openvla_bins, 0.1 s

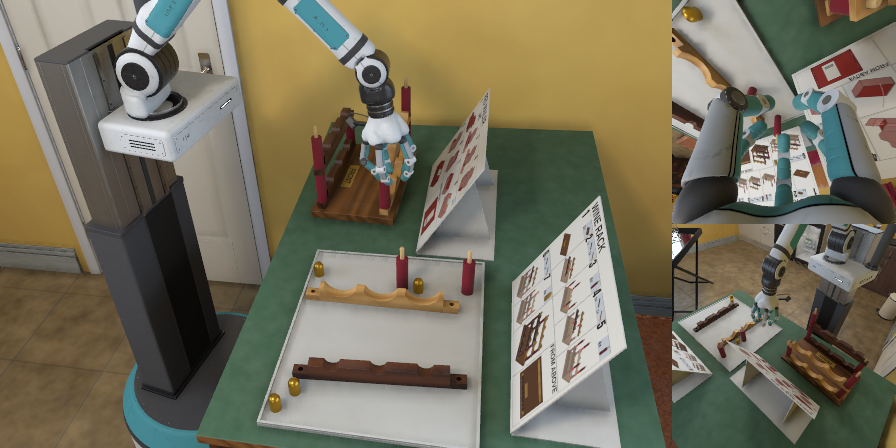R 133 -119 1491, 21 84 49, 97 -13 -20, 46, tips 0 -31 146, 29 -10 147, 18 25 147, -18 25 147, -29 -10 146. Base. Camera 1043, -7 -80 -60

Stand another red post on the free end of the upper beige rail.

141 140 121 127 131 129 75 128 128 128 128 128 128 128 128 128 128 128 128 128 128 128 128 128 128
